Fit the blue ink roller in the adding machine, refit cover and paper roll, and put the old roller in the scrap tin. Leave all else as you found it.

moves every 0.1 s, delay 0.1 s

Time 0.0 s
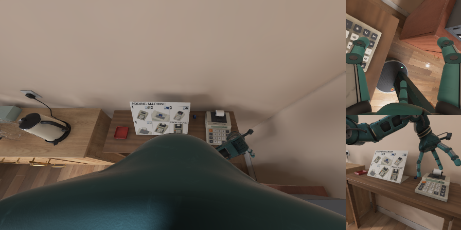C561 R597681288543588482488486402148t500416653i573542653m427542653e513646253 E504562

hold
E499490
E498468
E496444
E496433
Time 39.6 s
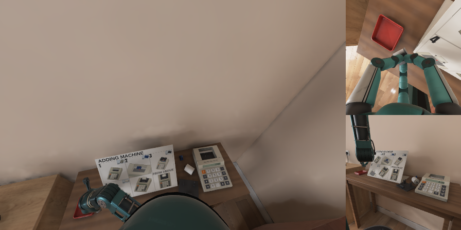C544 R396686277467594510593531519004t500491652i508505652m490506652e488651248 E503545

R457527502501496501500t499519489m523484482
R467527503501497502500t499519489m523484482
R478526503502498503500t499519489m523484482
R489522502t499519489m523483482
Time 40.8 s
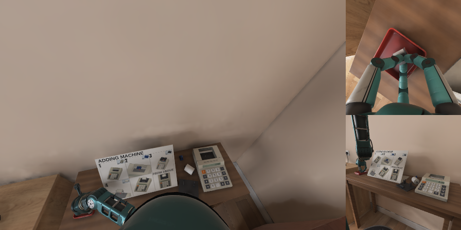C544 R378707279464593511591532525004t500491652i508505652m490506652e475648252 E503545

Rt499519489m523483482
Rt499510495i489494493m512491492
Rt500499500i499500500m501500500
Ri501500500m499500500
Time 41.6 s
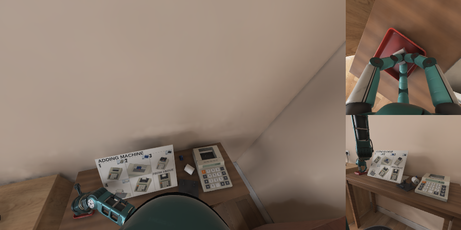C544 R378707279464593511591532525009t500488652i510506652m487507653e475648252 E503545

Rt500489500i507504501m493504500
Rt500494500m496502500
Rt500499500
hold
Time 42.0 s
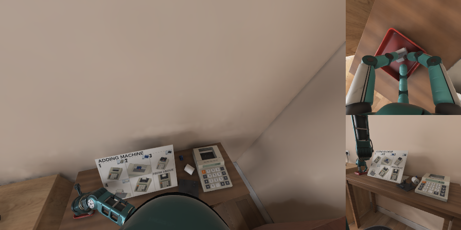C544 R378707279464593511591532525025t500478652i517510652m482511652e476648252 E503545

hold
hold
R500493500
R501485500t500499500i502501500
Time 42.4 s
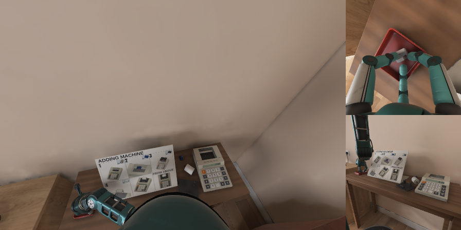C544 R378706279464593511591532525025t500479652i517510652m482511652e476648252 E503545

R505479499499502499500
R511475497499504499500
R523472495498506499500
R534471495497508499500
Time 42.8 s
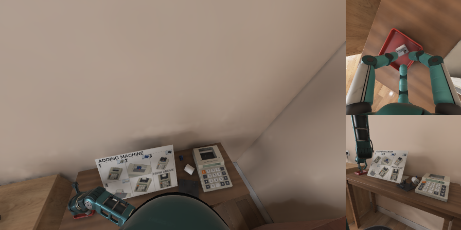C544 R382697278466593511592532521027t500478652i519511652m482511652e479649251 E503545

R542472498497509500500
R546475500497509501500
R548479504497509500500
R548482509498509500500
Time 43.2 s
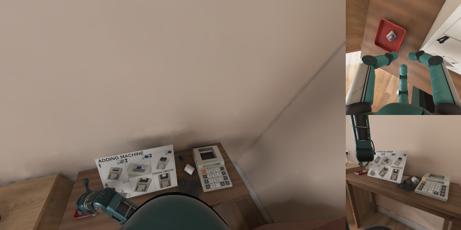C544 R400685277466593511594533507027t500478652i519511652m482511652e493652246 E503545

R548484513498509499500
R548487515497510498500
R548489518497510498500
R547490519496510497500
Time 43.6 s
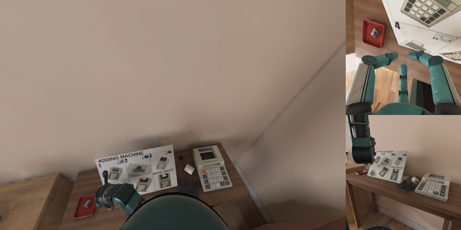C544 R424678284469594512594532491027t500478652i519511652m482511652e507652237 E503545

R548492520496510496500
R548493521496510496500
R548494520495511496500
R549495520495511496500
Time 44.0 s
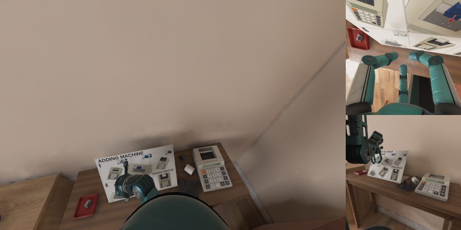C544 R442674291474596510593528476027t500478652i519511652m482511652e508651232 E503545

R549495519496511496500
R550496518497512496500
R550497515499513496500
R551497514500513497500
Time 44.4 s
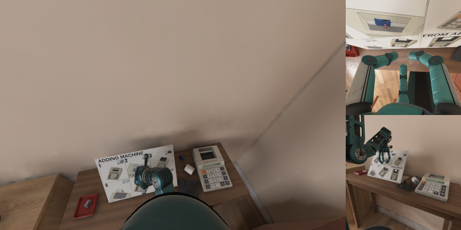C544 R464672298480598509588522458027t500478652i519511652m482511652e503651229 E503545

R552498513501513497500
R552498512502514497500
R551499512503515497500
R550501513504516496500
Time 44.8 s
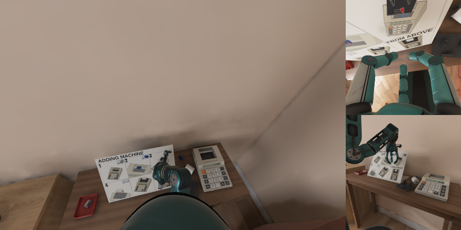C544 R486671303485598514578520441027t500478652i519511652m482511652e498651229 E503545

R547503514505517496500
R544505515505517496500
R541507518504517498500
R537509522502518499500
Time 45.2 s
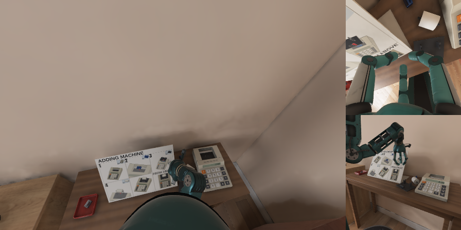C544 R508673311494597524560522423027t500478652i519511652m482511652e494651232 E503545

R531513527498517501500
R525517533494516502500
R517522539491514503500
R509525543489512503500
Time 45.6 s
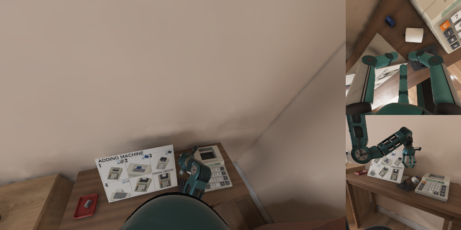C544 R519680324496599516539517410027t500478652i519511652m482511652e501652244 E503545

R502527544489511501500
R497527544491510499500
R493525540493508498500
R492522534496506497500
